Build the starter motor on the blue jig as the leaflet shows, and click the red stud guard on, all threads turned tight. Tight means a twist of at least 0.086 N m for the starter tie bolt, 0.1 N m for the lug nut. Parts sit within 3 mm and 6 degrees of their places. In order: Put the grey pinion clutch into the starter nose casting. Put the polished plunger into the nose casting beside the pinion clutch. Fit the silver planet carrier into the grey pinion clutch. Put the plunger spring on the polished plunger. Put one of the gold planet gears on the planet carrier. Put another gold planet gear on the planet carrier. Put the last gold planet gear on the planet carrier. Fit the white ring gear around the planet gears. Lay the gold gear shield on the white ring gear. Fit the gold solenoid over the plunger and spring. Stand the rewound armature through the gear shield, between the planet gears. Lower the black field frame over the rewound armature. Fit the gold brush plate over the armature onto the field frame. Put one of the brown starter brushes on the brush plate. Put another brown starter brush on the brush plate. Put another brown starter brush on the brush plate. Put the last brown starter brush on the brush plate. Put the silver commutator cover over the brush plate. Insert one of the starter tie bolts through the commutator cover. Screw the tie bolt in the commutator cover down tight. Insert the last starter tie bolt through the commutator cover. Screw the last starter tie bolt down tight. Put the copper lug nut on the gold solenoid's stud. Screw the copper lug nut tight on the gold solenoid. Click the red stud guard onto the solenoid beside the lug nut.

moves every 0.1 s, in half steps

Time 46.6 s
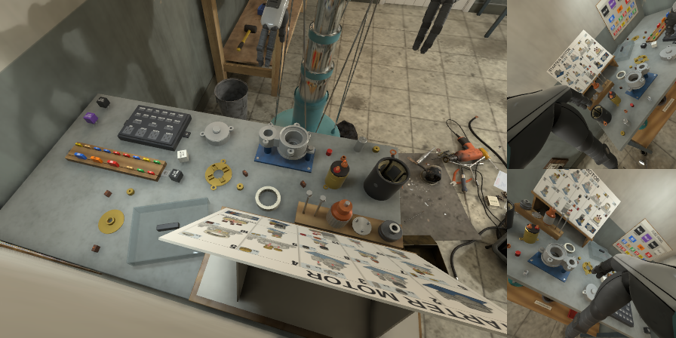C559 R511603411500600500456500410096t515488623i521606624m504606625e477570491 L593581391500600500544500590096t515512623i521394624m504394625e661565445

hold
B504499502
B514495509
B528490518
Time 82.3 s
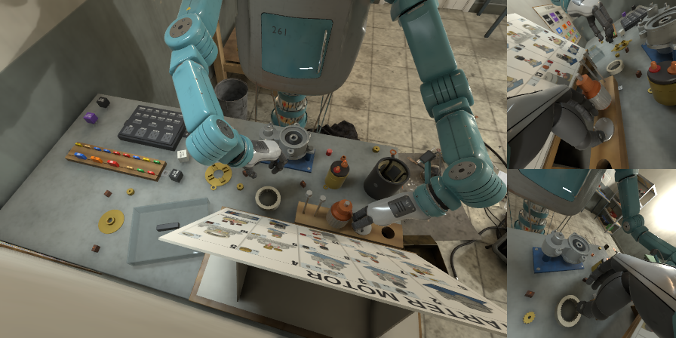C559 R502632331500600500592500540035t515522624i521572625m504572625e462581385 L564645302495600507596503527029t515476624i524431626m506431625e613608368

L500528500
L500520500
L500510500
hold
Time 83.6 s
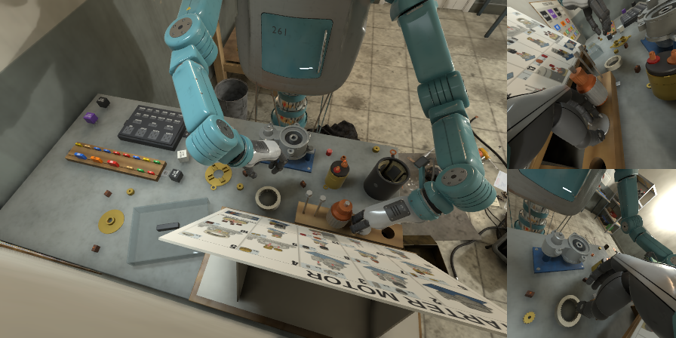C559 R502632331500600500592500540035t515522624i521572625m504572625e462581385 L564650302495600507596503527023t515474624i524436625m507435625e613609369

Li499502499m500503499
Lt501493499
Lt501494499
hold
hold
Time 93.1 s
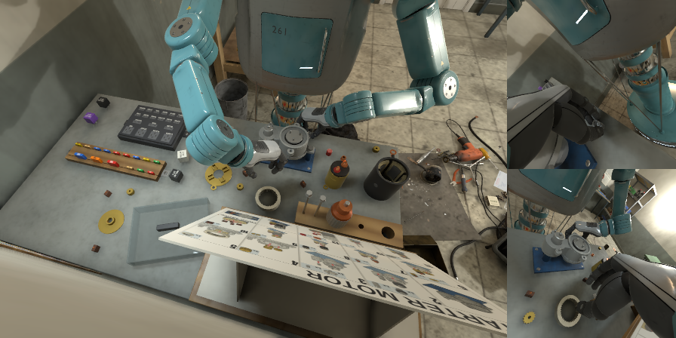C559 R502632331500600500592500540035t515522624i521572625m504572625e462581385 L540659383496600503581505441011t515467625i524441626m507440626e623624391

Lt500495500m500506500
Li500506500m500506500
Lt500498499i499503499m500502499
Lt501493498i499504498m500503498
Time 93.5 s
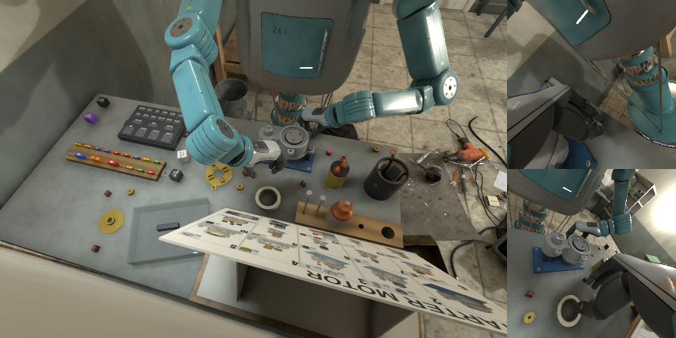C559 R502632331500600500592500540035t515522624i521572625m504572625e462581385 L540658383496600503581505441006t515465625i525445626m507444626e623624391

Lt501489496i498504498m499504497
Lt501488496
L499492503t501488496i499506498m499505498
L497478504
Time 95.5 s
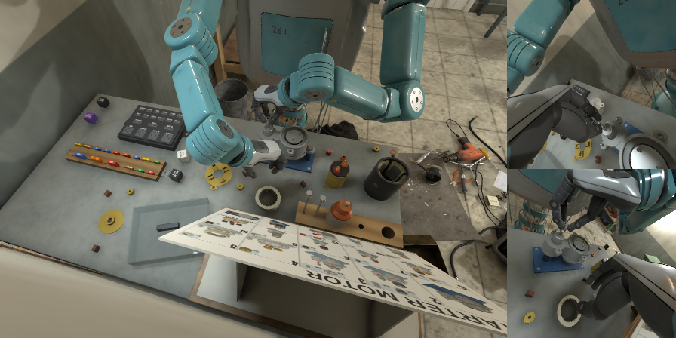C559 R501632331500600500592500540035t515522624i521572625m504572625e462581385 L506624368496600503582505442003t515463624i525445626m506444626e585611366

hold
Li498507498
L501502502498500496500
L503504501
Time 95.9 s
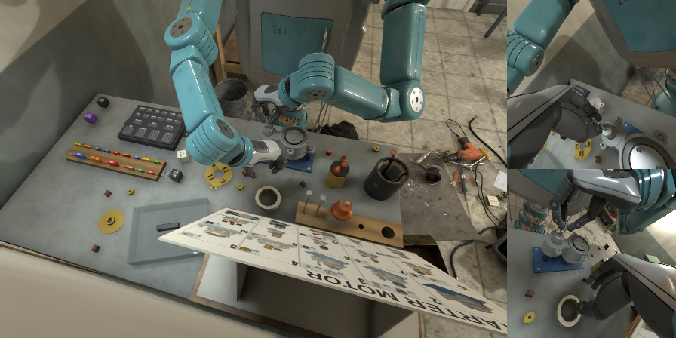C559 R501632331500600500592500540035t515522624i521572625m504572625e462581385 L506624368496600503582505443003t515464624i525445626m506444626e585611366

L501506502498500496500
L500508500
L500506500
L500506500
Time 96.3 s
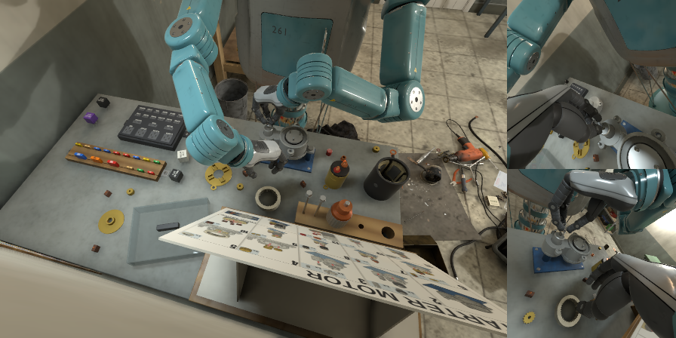C559 R502632331500600500592500540035t515522624i521572625m504572625e462581385 L506626368498600502582502442003t515464624i524446626m506444626e585611366

L500506500
L500506500
L502508499
L502508499
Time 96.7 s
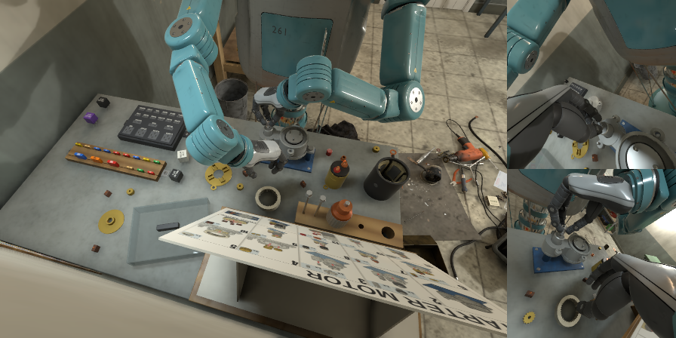C559 R502632331500600500592500540035t515522624i521572625m504572625e462581385 L506627368498600502582502443003t515464624i524446626m506444626e586612366

L500508500
L500506500
L500504500
hold
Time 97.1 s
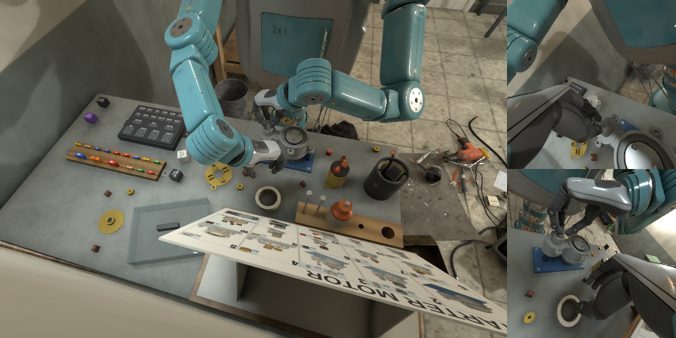C559 R502632331500600500592500540035t515522624i521572625m504572625e462581385 L506628368498600501582502442003t515464624i524446626m506444626e586612367

hold
Lt501495499i499504499m500503499
Lt501500500i500500501m500501500
Lt500501500i500499500m500499500
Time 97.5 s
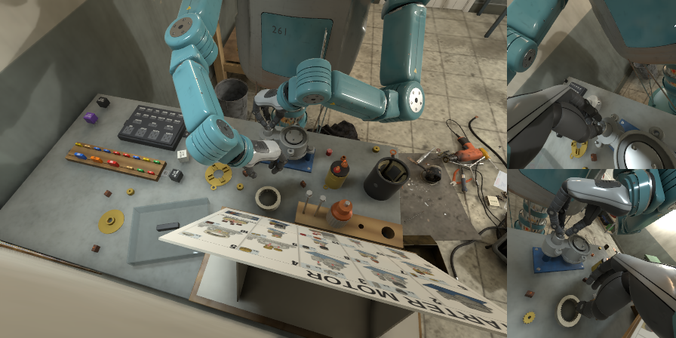C559 R502632331500600500592500540035t515522624i521572625m504572625e462581385 L506628368498600502582502443004t515464624i524446626m506444626e586612367

Lt500501500i500498500m500498500
Lt500502500i500498499m500497500
Lt500502500i501493501m500497500
Lt500507499i500490498m500493500
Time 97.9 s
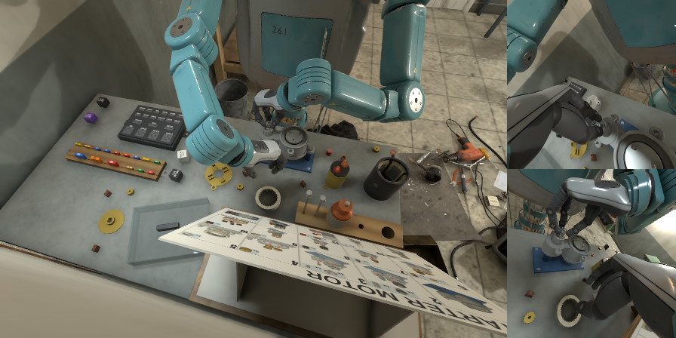C559 R502632331500600500592500540035t515522624i521572625m504572625e462581385 L506628368498600502582502442008t515467625i524446627m506442626e586612367

Li501485497
Lt500503500i500491498
Lt500499501i500496500
L500494500i499501501
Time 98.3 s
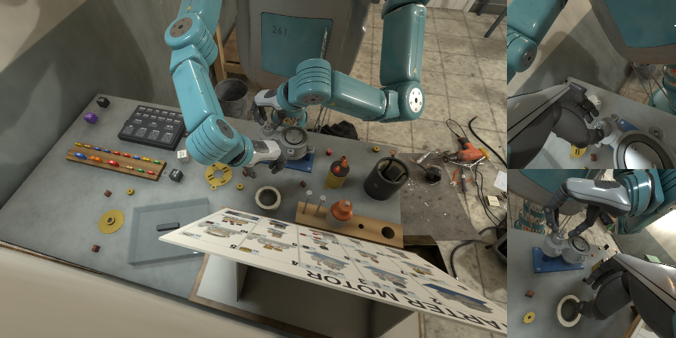C559 R502632331500600500592500540035t515522624i521572625m504572625e462581385 L506628368498600502582502442022t515472624i524433625m506436626e586612367

L500486500
L500476500i500501500
L500466500i500501500
L500466500
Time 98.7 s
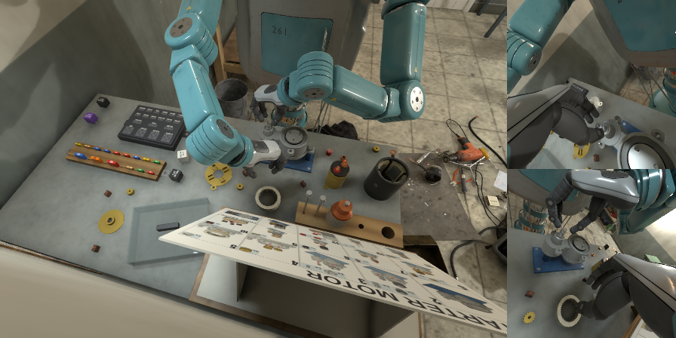C559 R502632331500600500592500540035t515522624i521572625m504572625e462581385 L506624368498600501582502442020t515471625i524435626m506436626e585610365

L500472500
L500482500
hold
hold
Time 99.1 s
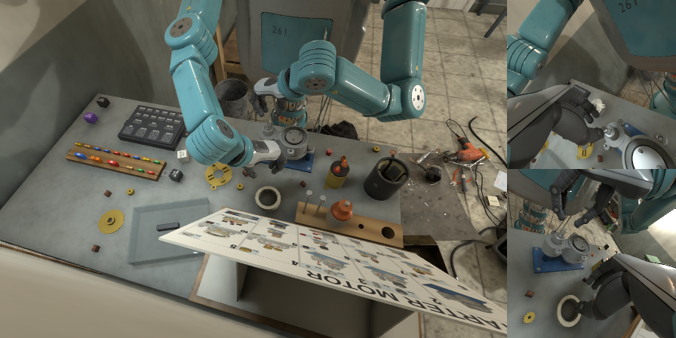C559 R502632331500600500592500540035t515522624i521572625m504572625e462581385 L506620368498600502582502442020t515471625i524436626m506436626e584608364

hold
Lt500501500i500498501m500501499
Lt500510501i499488502m500509493
Lt500524502i497473502m499519476
Lt500535499i494466498m500518462
Lt501532497i495472496m500509462
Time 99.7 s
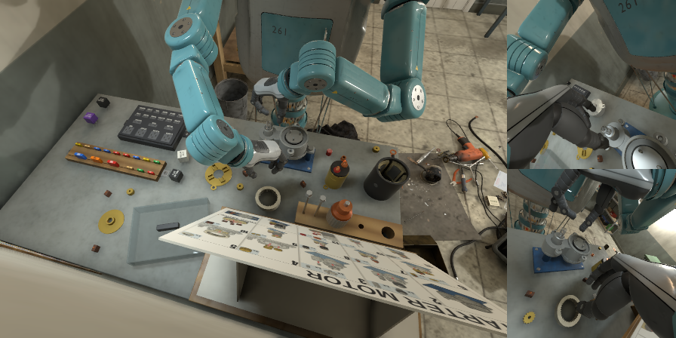C559 R502632331500600500592500540035t515522624i521572625m504572625e462581385 L506620368498600502582502442045t514492627i521410628m505454601e584608364

Li495484496m501502474
Li497494498
Lt500503499m501501495
hold
